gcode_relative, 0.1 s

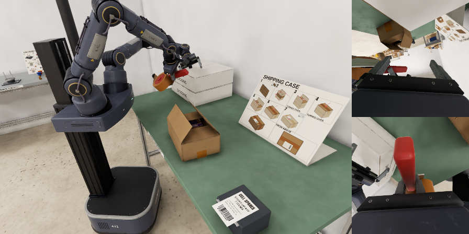R 439 99 282, 0 53 -85, -35 -79 -50, 22. L 528 234 273, 23 -90 -38, 93 9 36, 110. Base. Camera 597 -991 621, -14 87 -48, 99 11 -9

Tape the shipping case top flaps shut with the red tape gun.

T1 G91 G1 X9.8 Y-21.3 Z9.3 A0.1 B-3.7 C2.1 S0.5
T2 G91 G1 X6.1 Y-23.2 Z-3.6 A1.6 B2.7 C1.1 S110.0
